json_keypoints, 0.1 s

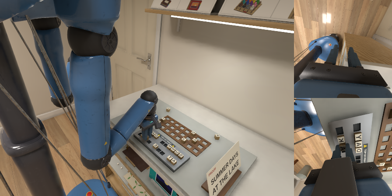R 341 -145 898, 0 0 -100, 100 -1 0, 19. L 249 459 919, 0 0 -100, 100 0 0, 34. Base. Camera -104 -613 1502, 59 63 -51, 75 -66 4
{"right": {"points": [341.1, -145.8, 1018.2, 321.6, -145.2, 898.2, 360.4, -145.5, 898.2]}, "left": {"points": [248.5, 459.5, 1039.5, 275.7, 459.1, 919.5, 221.9, 458.9, 919.4]}, "base": [0.0, 0.0, 0.000]}

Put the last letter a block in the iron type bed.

{"right": {"points": [341.1, -146.0, 1009.7, 331.0, -145.7, 889.8, 351.0, -145.9, 889.7]}, "left": {"points": [248.9, 459.4, 1039.2, 276.0, 459.0, 919.3, 222.2, 458.8, 919.1]}, "base": [0.1, 0.0, 0.000]}
